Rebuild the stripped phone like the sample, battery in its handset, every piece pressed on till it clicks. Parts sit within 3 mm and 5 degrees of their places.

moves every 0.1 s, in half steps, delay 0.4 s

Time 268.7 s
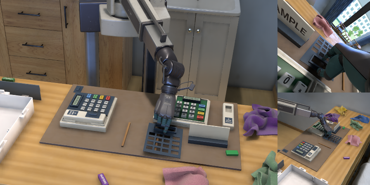C533 R532748571491600503483501401012t515522622i515567623m507531574r492528567l483530558e530691620

R546446551501502497500
R555472565500504496500
R559490574500504496500
R558500577500504496500
R555504579500506496500
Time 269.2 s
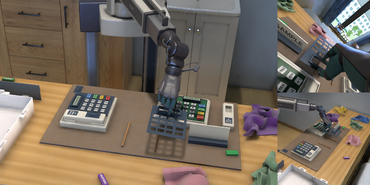C533 R536727575492600502482501402012t515522622i515567623m507532571r492529565l483531557e533674626

R551508581498504494500
R545514583500504493500
R540524581501504494500
R529538565500504496500
R520548547
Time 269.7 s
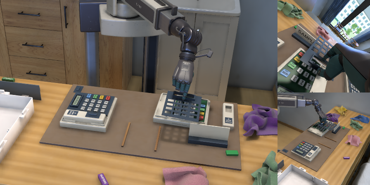C533 R552724595496600501477500403013t515522622i515567623m507533570r492529564l483531557e544671644

R511546524t504521494r499500498
R503536508502500499500
R498520501
hold
hold
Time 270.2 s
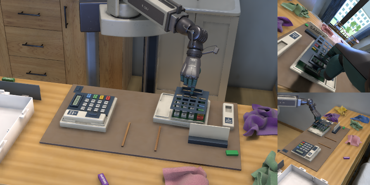C533 R562732615500600500474500403013t515522622i515567623m507533570r492529564l483531557e550678662

hold
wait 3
R499502498500498500500
R499504498500494500500
R499508498501492502500
R499510498
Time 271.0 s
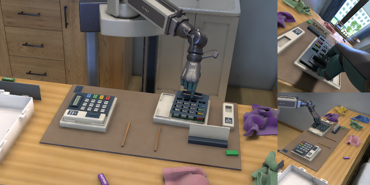C533 R563737616500600500474500403013t516522622i515567623m507533570r492529564l483531557e550682663

R499510498
R497508499
R497508499
R499506498
R498506497
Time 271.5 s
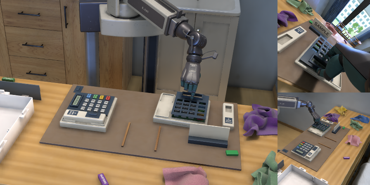C533 R563738616499600501478501402013t516522622i515567623m507533570r492529564l483531557e550683663

R498506497
R499506498
R499504498
hold
hold
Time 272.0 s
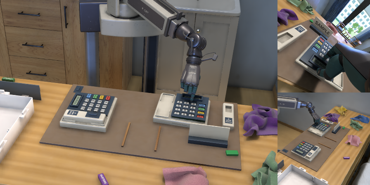C533 R563741616499600501478500402013t516522622i515567623m507533570r492529564l483531557e550685663

Rt502518495i502485497r500500499
Rt501508498i501494499
Rt500499500i500501500r499500500l499500500
R499502498r499500500l499500500
Rt500499500r500500499l501500500
Rt500499500i500501500r501500500l501500500
Rt500497500i500502500
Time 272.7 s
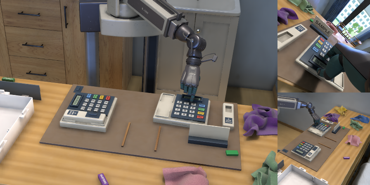C533 R563742616499600501478501402013t516522622i515567623m507533570r492529564l483531557e550685663

Rt500495500i500508500m500500503r500500503l500500502
Rt500496500i500509500m500500507l500500508
Rt500499500i500509500m500500509r499501509l500500510
Rt500502500m499502510l500500505
R498496497t500499500i500512500l501500505
R498490497i500512500r500501503l501500504
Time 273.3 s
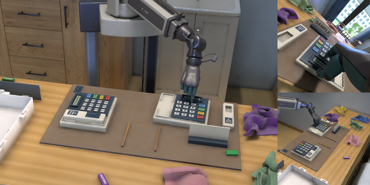C533 R563742616499600501478500402018t516518622i515571623m507533571r492529565l482531557e550686663

R498482497i499513500m500501503r500501503
R497476495i499513499m500501503r500501503
R498472497i500499500m500501503r500501502l500501502
R499472498i500494500m500501502
R499482498i500493500m500501501l500501502
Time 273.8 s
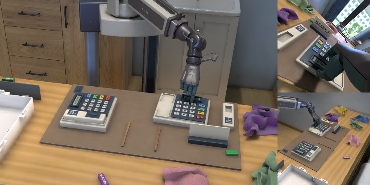C533 R563740617499600501478500402025t515516622i516580623m506534583r491530575l482531567e550684663

hold
hold
Rl500501501
Ri500499500
Rt509506501i500504500m500502503
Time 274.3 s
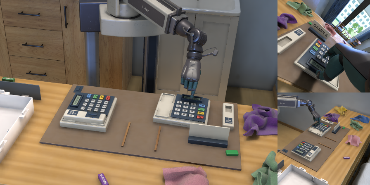C533 R563734616499600501478500402027t515515622i515580623m506536586r491531578l482531569e550680663

Rt537524496i501525495m498518524r499506513l500501504
Rt551546482i505546484m497563536r494536537l494513521
Rt542562465i508548476m498599514r492583531l484548531
Rt506567455i509536475m500592487r492596504l478576513
Rt489547466i507518484r497569484l484572491
Rt490521484i504505495m501513491r500530483l493537487
Rt494505498i499493507m500498502r500510492l499509493
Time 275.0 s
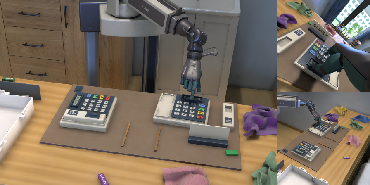C533 R563734616499600501478500402028t551536619i517603618m504556612r490539595l482535577e550680663

Rt497489508i493471522m499469519r500492506
Rt489476512i491441527m500426515r502448519l504476512
Rt479462509i494426516m501409491r506409500l512441508
Rt468455496i498442504m503426471r508413473l518428487
Rt475467495m501464472r502448466l515445472
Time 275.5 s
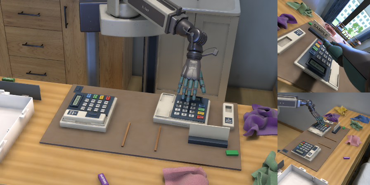C533 R563734616499600501478500402024t561601576i526636597m504643604r483635599l459613589e550680663

Rt484482495i501488497r501481474l511476477
Rt495495497m501495492r502495488l505495491
Rt498498498i500498500m501497494l502498494
R492498484t498498499
R486496466t498498499m500499498
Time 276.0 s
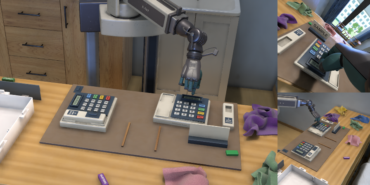C533 R563734616499600501478500402000t527549584i517554621m506540594r490535586l477536580e550680663

R481504451499500498500t499499498i500498499
R476516444t499500498
R479526456t499500499
R491530478i500498500
R498522494i500498499
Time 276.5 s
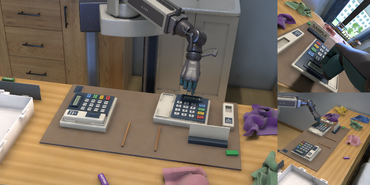C533 R561734613499600501478501402000t522545581i517552620m506537588r491532578l480532571e549679660

Ri500499500
R497500499i500501500
hold
hold
Ri500498500
